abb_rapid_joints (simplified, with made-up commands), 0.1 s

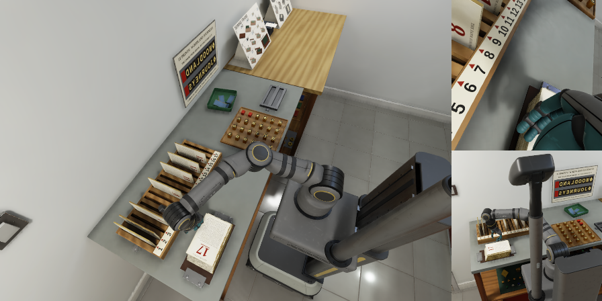R joints -3 71 80 69 110 -100 3, 452 308 77, 19 38 -91, -33 -84 -42, 22, tips 13 22 104, 18 57 105, 4 57 106. Torso joints 573. Base. Camera 206 451 887, 28 -52 -81, -90 -43 -4
MoveAbsJ [-3.2,71.3,80.1,69.4,109.8,-99.8,2.9], v10, fine, tool0;
g_MoveTo 22.0;
Set_thumb [13.0,22.1,104.1];
Set_index [17.6,56.8,104.9];
Set_middle [3.5,56.7,105.6];
Set_torso [572.8];
Set_base [0.0,0.0,0.0];

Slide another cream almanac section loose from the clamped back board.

MoveAbsJ [-6.3,73.0,79.1,64.3,109.7,-100.9,-1.3], v300, fine, tool0;
g_MoveTo 22.1;
Set_thumb [13.1,22.5,104.2];
Set_middle [3.5,56.7,105.5];
Set_base [0.0,-0.2,0.0];
